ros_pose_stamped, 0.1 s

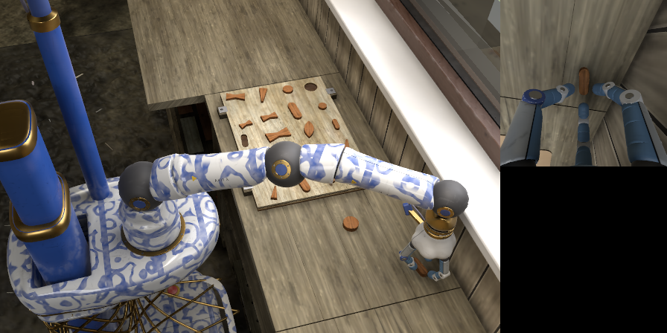R 648 -285 837, 6 1 -100, 96 -27 5, 32, tips 0 -24 146, 21 12 146, -20 12 146. Base. Camera 97 -846 1943, 16 64 -75, 97 -25 0
pose: {position: {x: 0.6477, y: -0.2854, z: 0.8369}, orientation: {x: 0.798, y: 0.602, z: 0.026, w: 0.014}}
gripper: {position: 0.0319}
thumb: {thumb_x: 0.0000, thumb_y: -0.0241, thumb_z: 0.1463}
index: {index_x: 0.0208, index_y: 0.0122, index_z: 0.1465}
middle: {middle_x: -0.0205, middle_y: 0.0118, middle_z: 0.1465}
base: {forward: 0.0000, left: 0.0000, turn_left: 0.000}

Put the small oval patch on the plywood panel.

pose: {position: {x: 0.6478, y: -0.2854, z: 0.8296}, orientation: {x: 0.801, y: 0.598, z: 0.026, w: 0.014}}
gripper: {position: 0.0321}
thumb: {thumb_x: 0.0000, thumb_y: -0.0237, thumb_z: 0.1462}
index: {index_x: 0.0201, index_y: 0.0121, index_z: 0.1464}
middle: {middle_x: -0.0201, middle_y: 0.0122, middle_z: 0.1464}
